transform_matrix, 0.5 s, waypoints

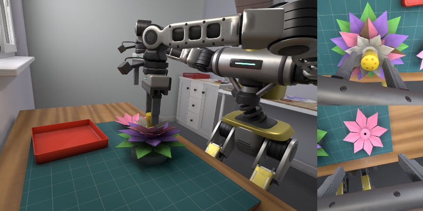R 375 -272 946, 0 0 -100, -11 -99 0, 110. L 480 -56 893, 0 -1 -100, -38 -93 0, 53. Base. Camera 768 326 1057, -61 -75 -26, -79 61 7
right matrix: 0.994 -0.111 0.000 0.375 -0.111 -0.994 0.003 -0.272 -0.001 -0.003 -1.000 0.946; gripper: 0.110
left matrix: 0.927 -0.375 0.004 0.480 -0.375 -0.927 -0.007 -0.056 0.006 0.005 -1.000 0.893; gripper: 0.053
base: 0.000 0.000 0.000

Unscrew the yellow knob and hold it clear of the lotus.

left matrix: 0.933 -0.359 0.004 0.480 -0.359 -0.933 -0.006 -0.056 0.006 0.004 -1.000 0.890; gripper: 0.022
